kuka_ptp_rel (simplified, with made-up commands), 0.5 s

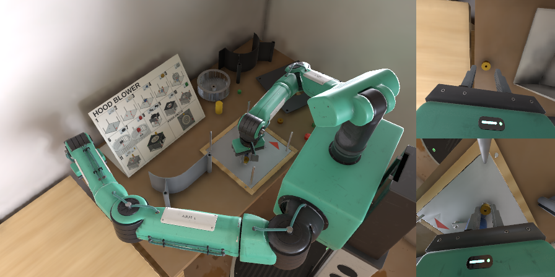R joints 54 36 -78 132 -119 101 128, 365 -106 37, 0 0 -100, 62 79 0, 25. L joints 85 25 -101 48 96 -77 5, 784 280 50, 0 0 -100, -30 -95 0, 44. Torso joints 617. Base. Camera 52 632 1277, 32 -48 -81, -83 -55 0

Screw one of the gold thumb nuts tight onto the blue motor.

R: PTP_REL {A1 -4.31, A2 -1.17, A3 4.76, A4 -0.06, A5 -1.50, A6 3.92, A7 32.14}
R: GRIP(0.3)
L: PTP_REL {A1 0.02, A2 -0.05, A3 0.01, A4 -0.11, A5 0.03, A6 -0.06, A7 -0.06}
